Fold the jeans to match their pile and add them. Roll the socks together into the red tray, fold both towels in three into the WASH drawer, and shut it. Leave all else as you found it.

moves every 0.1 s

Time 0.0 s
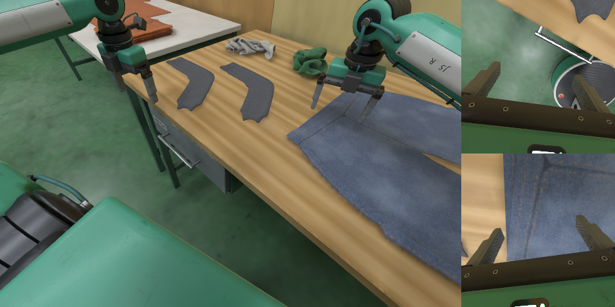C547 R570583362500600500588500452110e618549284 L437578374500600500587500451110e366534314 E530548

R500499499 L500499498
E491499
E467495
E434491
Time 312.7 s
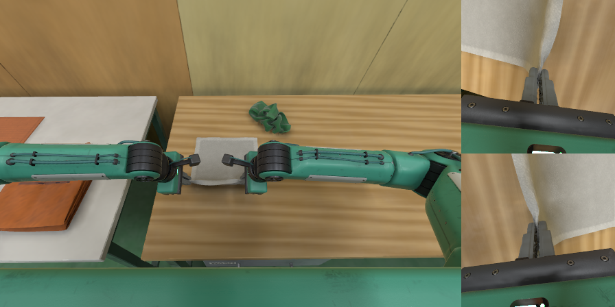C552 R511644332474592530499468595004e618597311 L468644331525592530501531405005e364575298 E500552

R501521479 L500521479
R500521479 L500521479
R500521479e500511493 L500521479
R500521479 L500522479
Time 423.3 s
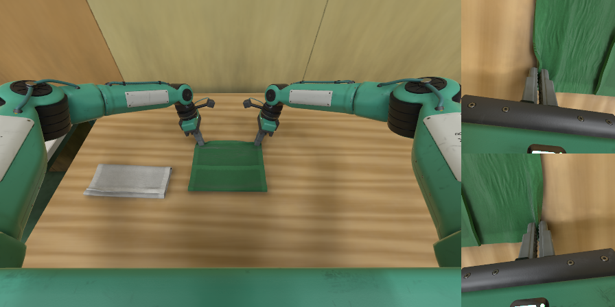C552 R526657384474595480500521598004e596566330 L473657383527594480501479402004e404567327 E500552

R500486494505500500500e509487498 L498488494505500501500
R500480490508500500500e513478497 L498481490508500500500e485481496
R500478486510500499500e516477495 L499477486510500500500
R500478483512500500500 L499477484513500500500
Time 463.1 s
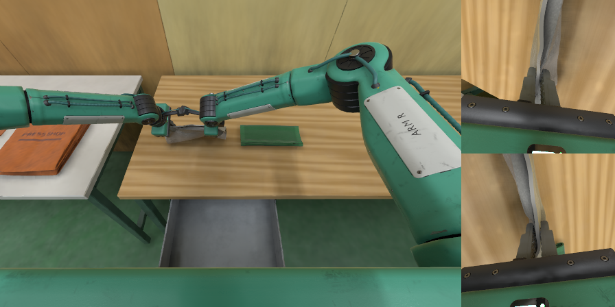C552 R481647395491586550503450587009e563552336 L444648396512586549498550413009e377554312 E500552

R518477475 L518477474
R520487471e521484498 L521487470
R522494468e521485497 L522494468500499501500
R522496466500499500500 L522496466
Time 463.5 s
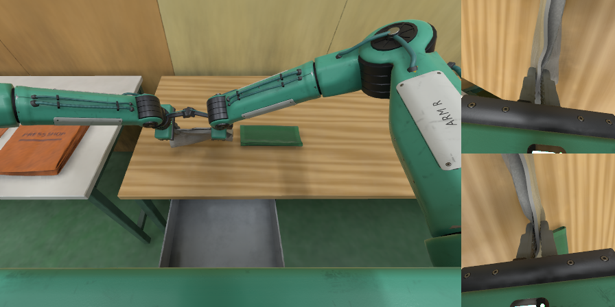C552 R489639383490586550502450586009e573544335 L452640383511586549499550413009e375552311 E500552

R522498465 L522498465e504501503
R522499465 L522498465e505502504
R521499465 L522498464e506502505
R520498464500499500500 L521499464500499500500
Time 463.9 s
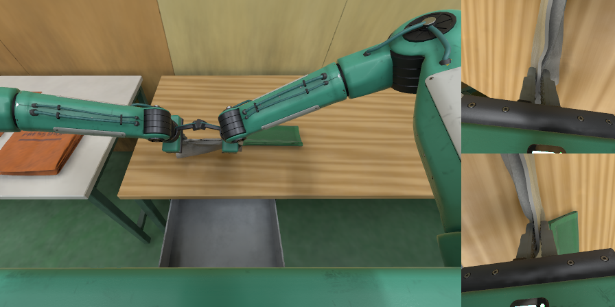C552 R497639371490586550501450586009e582541333 L460639371511586550499550413009e376552312 E500552

R519499464 L519500464
R518500463 L518499462
R516500462 L516499461
R513500462e508499498 L514500462e507505505
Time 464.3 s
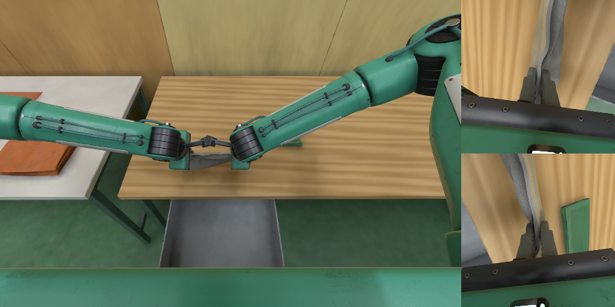C552 R506639354489586550501450586009e590541332 L468639354510586550500550413009e378555313 E500552

R511501461500499499500 L512501461e508506506
R509502460e501501500 L511502460e508508506
R509504460e502507501 L509504460e508512505
R509505460 L509505460e510515506
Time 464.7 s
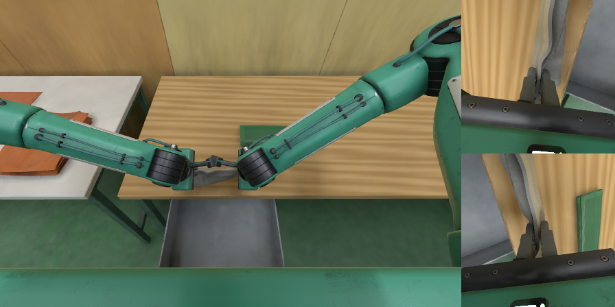C552 R510640338489586550500450586009e591542332 L473640338510586550500550413009e381558316 E500552

R508508461 L509508460500499500500e513517508
R506512463 L507512463
R504522474 L504522473
R501532484 L501532484
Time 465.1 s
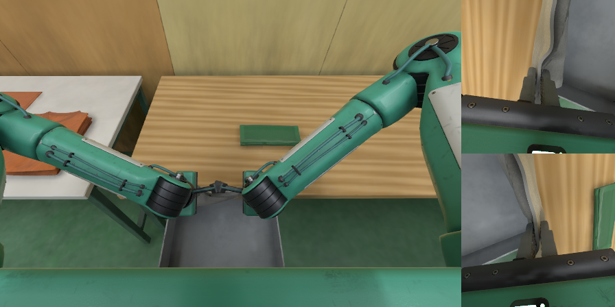C552 R513643325489586550500450586009e589550333 L475644324510586550501550413009e386567319 E500552

R500538492 L500538492
R500540495e507549496 L500540495e506527498
R501540497500499500500e517556490 L500539497e506523498
R502540498e515551488 L501539498e506523497
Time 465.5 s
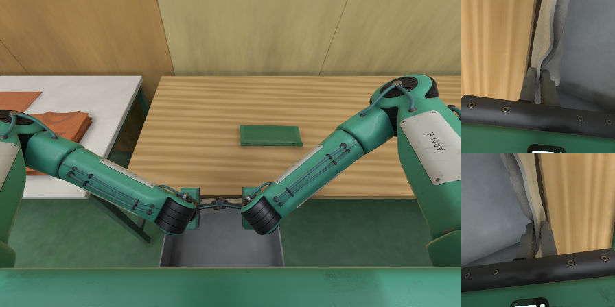C552 R513662321489586549500450587009e591570332 L476662321510586550501550413009e389579318 E500552

R502540501e513546487 L500540500e505523496
R501538503e509539487 L500538503e506521497
R500535506e507533488 L499535506
R500530507e508530487 L500530507e501521492
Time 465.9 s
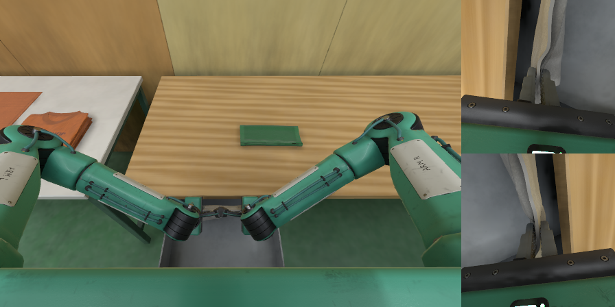C552 R513679323489586550499450587009e594587327 L476679323510586550501550413009e391588317 E500552

R501524507e507523489 L500524507e496522488
R501517507 L500518507e497516491
R500508504 L500508504e499506497
L500502501
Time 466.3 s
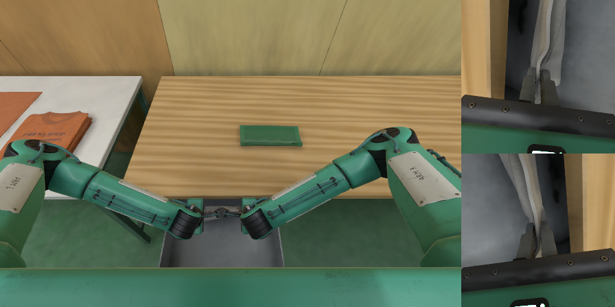C552 R513686326489586550500450587009e596593324 L476687326510586550501550413009e391595313 E500552

hold
hold
hold
hold
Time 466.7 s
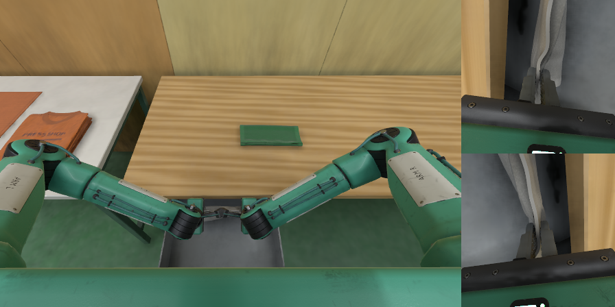C552 R513686326489586550500450587009e596593324 L476687326510586550501550413009e391594313 E500552

R500500500 L499499500
hold
R499499499
hold
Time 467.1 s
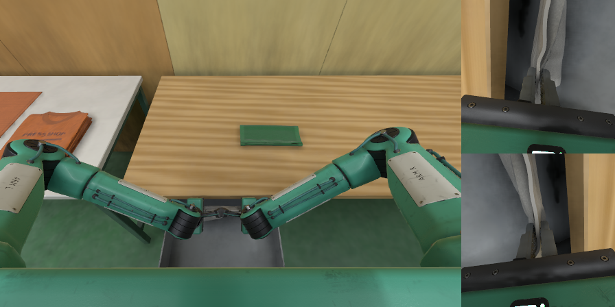C552 R513687326489586550500450587009e596593324 L476687326510586550501550413009e390594313 E500552

R500499499
hold
hold
hold
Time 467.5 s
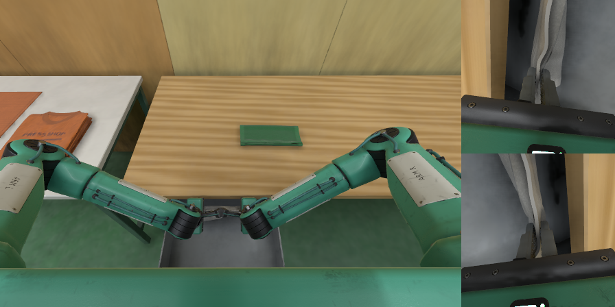C552 R513686326489586550500450587009e596594324 L476687326510586550501550413009e390594313 E500552

hold
hold
hold
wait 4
R500503497 L500503497
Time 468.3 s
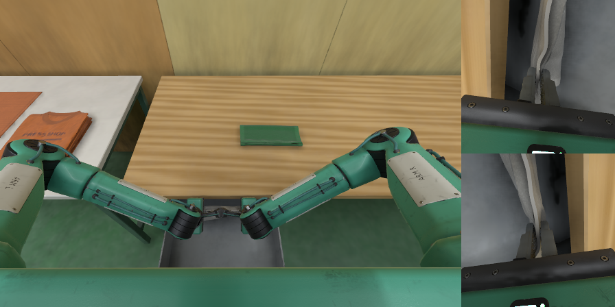C552 R513686326489586550500450587009e596594324 L476687326510586550501550413009e390594313 E500552

R500508493 L500508493
R500512489 L500511489
R500512487 L500512486
R500511484e501518490 L500512484
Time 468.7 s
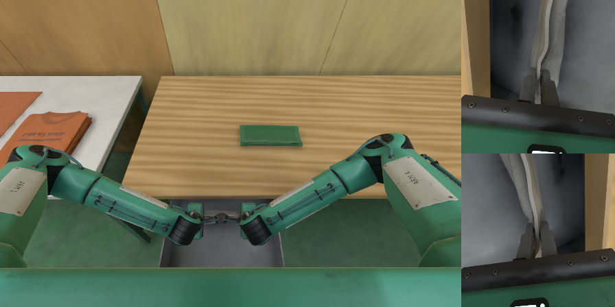C552 R513691322489586549500450587009e595598322 L476691322510586549501550413009e391598311 E500552

R501510482e506522486 L500510483
R501510481e504520487 L500509482
R500510482 L501510481
R499509483 L500509483e499515489
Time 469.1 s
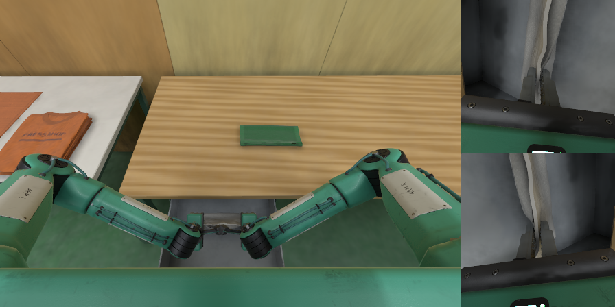C552 R513696315489586550500450587009e596606317 L476696315510586550501550413009e392604309 E500552

R500508486 L499508485e494517484
R501507488 L499507488e495514487
R500504491 L500505491e499508494
R500502494 L501502495e500503498
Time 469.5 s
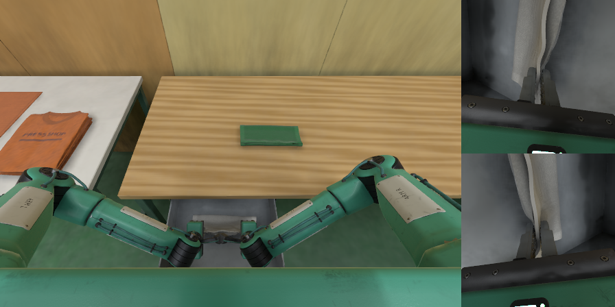C552 R513699311489586550500450587009e595610316 L476699310510586550501550413009e391609304 E500552

hold
hold
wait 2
R500502498 L500502498
R500505497 L500505496
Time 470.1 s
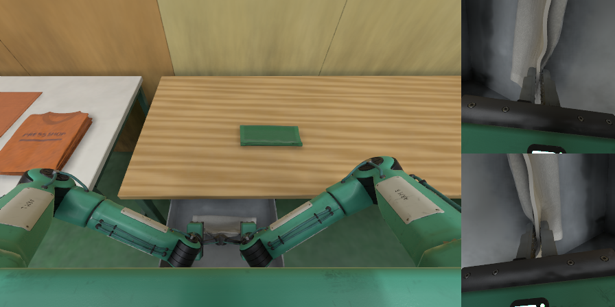C552 R513700310489586550500450587009e595610315 L476700309510586550501550413009e391610304 E500552

R501508495 L500508494
R501510494 L500510494
R500511494 L500511495
R500511495e501512491 L500511495
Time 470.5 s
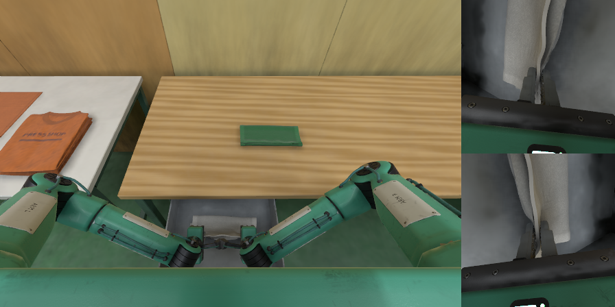C552 R513704308489586550500450587009e594613313 L476704307510586550501550413009e392613302 E500552

R500509496e505512489 L500509497
R501506497e505510490 L500506498
R501503499e503505494
L500501499
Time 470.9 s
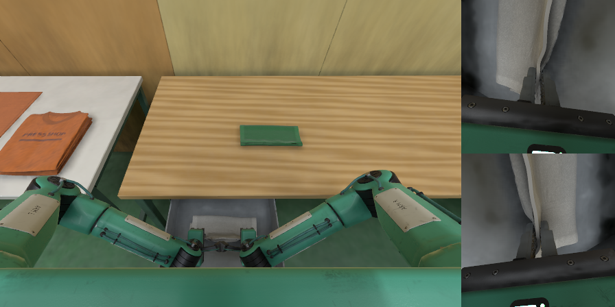C552 R513707307489586550500450587009e596617310 L476707307510586550501550413009e392614301 E500552

hold
hold
R500499498498500500517 L500499498498501500517
R500500497496500500500 L500500497496501500500
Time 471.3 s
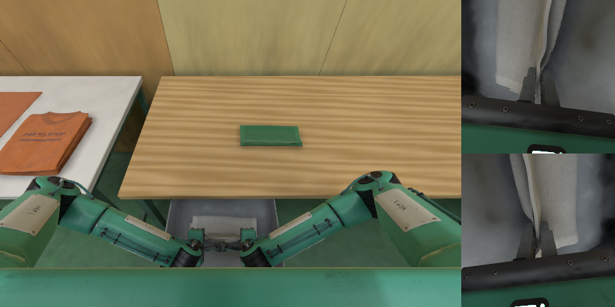C552 R513707307489587549500451587018e596617309 L476707306510587549501549413009e392614302 E500552

R500500496495500500500 L500500496496500500500
R500500496496500500500 L500500496496499500500
R500500496496500500500 L500500496495500500500
R500500496495500500500 L500500497495500500500
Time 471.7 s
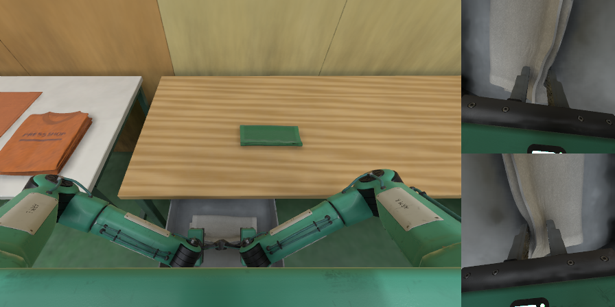C552 R513707306489590543500457590026e597616310 L476708305510590543501543410026e392613302 E500552

hold
hold
hold
hold
R500499495499500500500 L500499494498500500500
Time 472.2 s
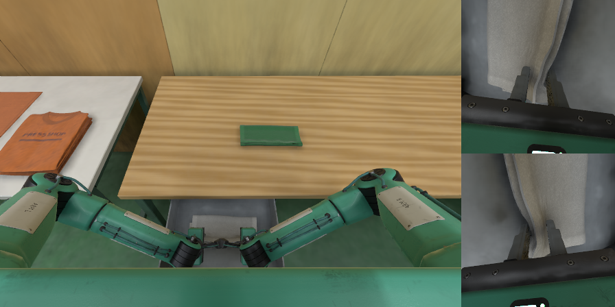C552 R513707305489591540500459591026e597616310 L476708305510591541501541409026e392612303 E500552

R500498490497500500500 L500498490497500500500
R500497486495500500500 L500497486496500500500e501498503
R500497483494500500500 L500497483494500500500
R500498482494500500500 L501497482493500500500
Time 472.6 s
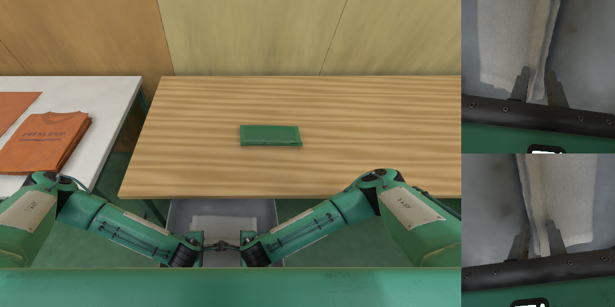C552 R513706300489593535500465594026e598616310 L475707300510593535501535406026e391612303 E500552

R500498481493500500500 L501498482493500500500
R500498481492500500500e500497502 L500498481493500500500
R500498482492500500500 L500498482492500500500
R500499486494500500500 L500499485494500500500
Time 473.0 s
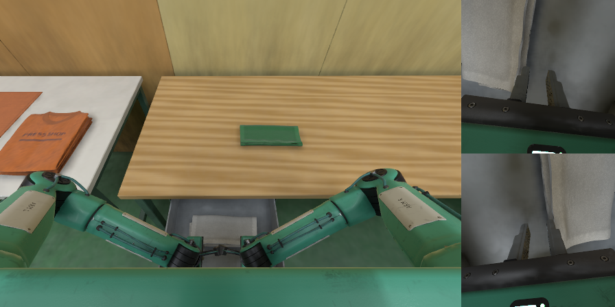C552 R513706293489596524499476597026e598616310 L476706292511596525501525403026e391611303 E500552

R500500489496500500500 L500500490496500501500
L500500494
L500499498499500500500
L500499499
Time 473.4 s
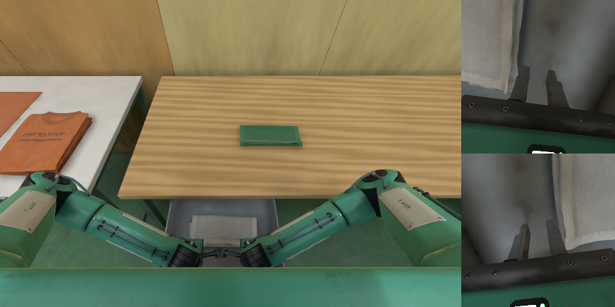C552 R513706290489597521499479598026e598616310 L476706289510597521501521402026e391612303 E500552

hold
R501500499499500500500 L500500499
R501503499496500500500 L500503499497500500500
R500506500494500500500 L500507500493500500500
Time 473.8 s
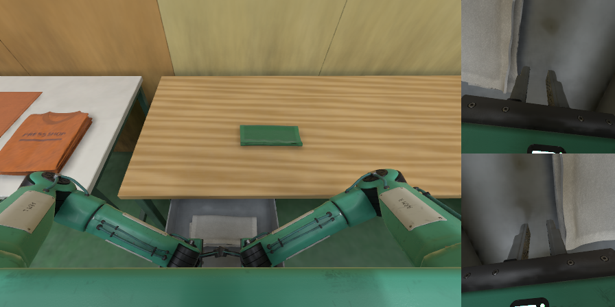C552 R513706290489598518499481598026e598616310 L476707289510598519501519402026e391611303 E500552

R500508502491500500500 L500508503490500500500
R500507505489500500500 L500507506489500500500
R501504510491500500500 L501504509492500500500e506488512
R500501512495500500500 L501501512495500500500
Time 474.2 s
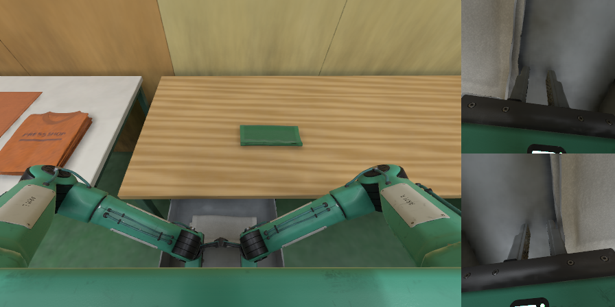C552 R513710292490599505499495600026e598613312 L476710292510599506501506400026e392608306 E500552

R500500513498500500500 L501500513
R500499514 L500499514
R501499514 L500499514
R501499514e499493506 L500499514
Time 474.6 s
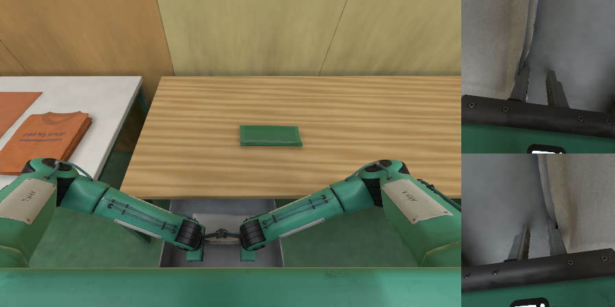C552 R513710298490599503499497600026e598611314 L476710298510599504501504400026e393605309 E500552

R501500514e498493506 L500499514
R500499515e498493506 L500499514
R500499514 L500499514
R500499513 L500500513
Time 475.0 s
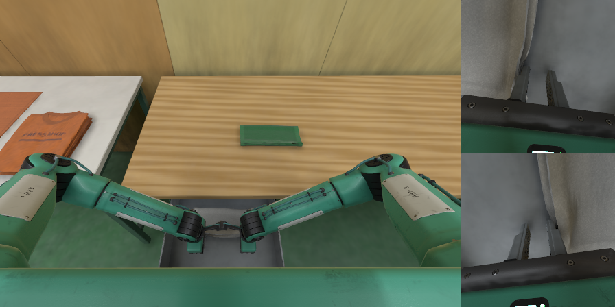C552 R513710304490599503499497600026e597608316 L476710304510599504500504400026e394603310 E500552

R500499512 L501499513
R500499512 L501499512
R501500509 L500499509
R501500506 L500499506
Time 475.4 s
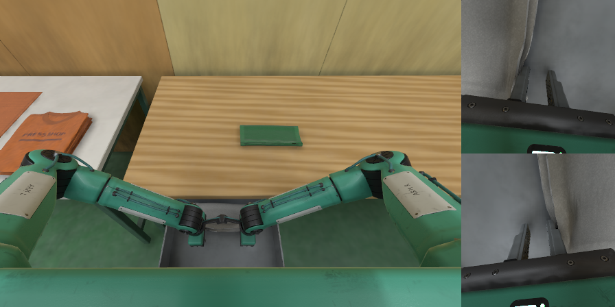C552 R513710309490599503499497600026e597606317 L476710309510599504500504400026e394602312 E500552

R500499503
hold
L500500499
hold
hold
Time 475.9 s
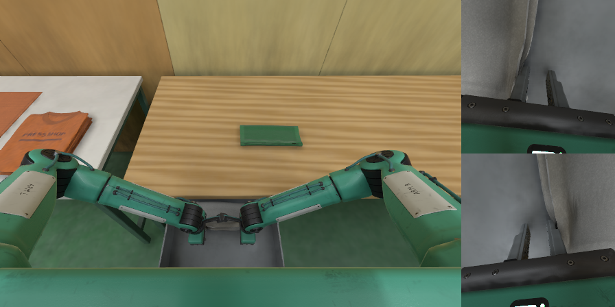C552 R513710310490599503499497600026e597606317 L476710310510599504500504400026e394601312 E500552

hold
R500495494502500500500 L500495495501500500500
R500489490503500500500 L500489491503500500500
R500482491504500500500 L500481490504500500500e494494500
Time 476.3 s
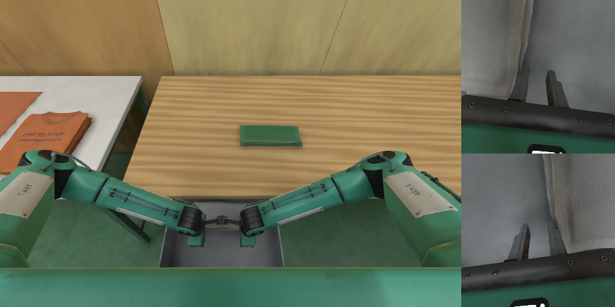C552 R513707308490599506499494600026e598606317 L476707307510599506500506400026e393601311 E500552

R500476494504500500500 L500476493504500500500
R500472496504500500500 L500472496504500500500
R500472497503500500500e505486506 L500472498503500500500
R500471498503500500500e504485507 L501471498503500500500
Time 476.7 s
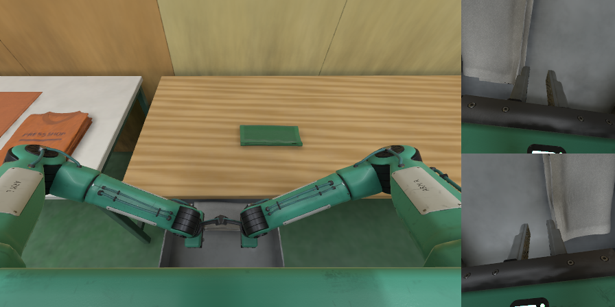C552 R513695306489599511499489599026e600602318 L476696306510599511500511401026e390597312 E500552

R500473499502500500500e504487505 L500473499
R500478500502500500500e503490504 L500478499502500500500
R500485500 L501485499
R500492499 L501492499
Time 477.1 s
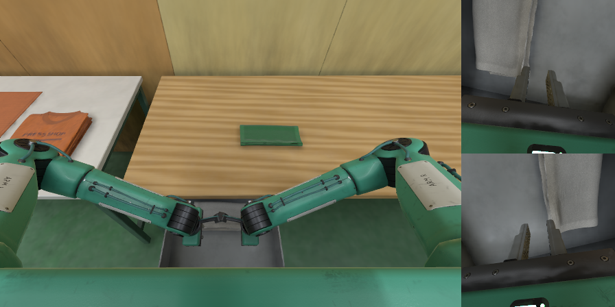C552 R513687307489598514499486599026e602598320 L476687306510598514500514401026e388593312 E500552

hold
hold
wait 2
R500487499501500500524 L501487499501500500525
R501473500 L501473500
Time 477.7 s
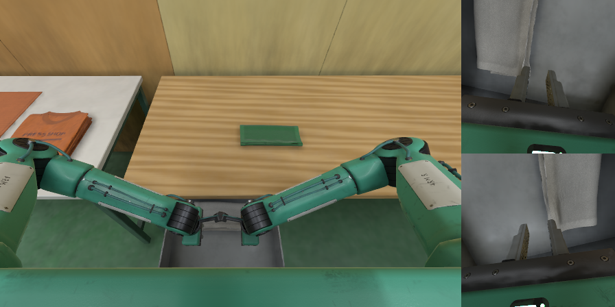C552 R513685306490598514499486599040e602597320 L476686306510598514500514401026e388592312 E500552

R503459502502501500500 L503459502502500500500e497477507
R505452504502501500500 L506452505502500500500e499472510
R510452509 L511451510502500500500e504471512
R514456515501500500500 L515455516e508472513
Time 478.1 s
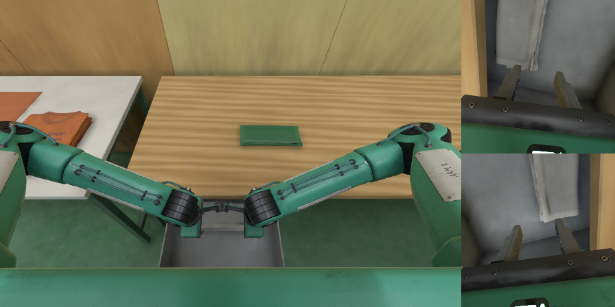C552 R515667309490598516500484599050e607586322 L478667309511598517500517401051e387581316 E500552

R520463525 L520463525e514474515
R524470533 L524471533
R527478537 L527479538
R528483540 L528483540
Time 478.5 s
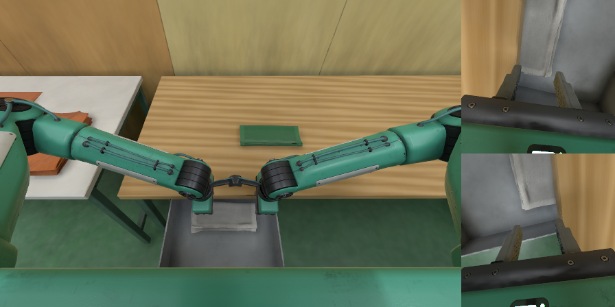C552 R524654322489598517500483599050e618572319 L487655322510598517500517401051e394572322 E500552

R529490541e525479486 L528489541
R528495541e520482488 L528495541501500500500
R528498542 L528498542
R529500543 L528499543
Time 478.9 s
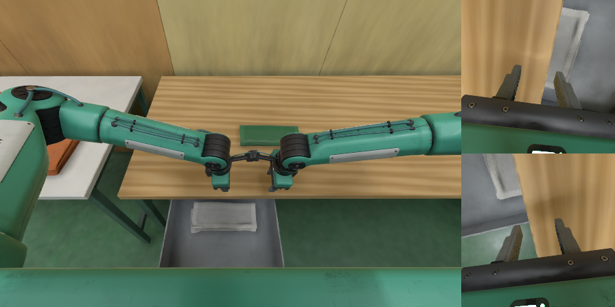C552 R534652337489598517500483599050e627565314 L497652337510598517500517401051e405570328 E500552

R529500542 L528500543e531499510
R528500542 L527500542
R527500544 L526500543
R526500544e499497501 L525501544
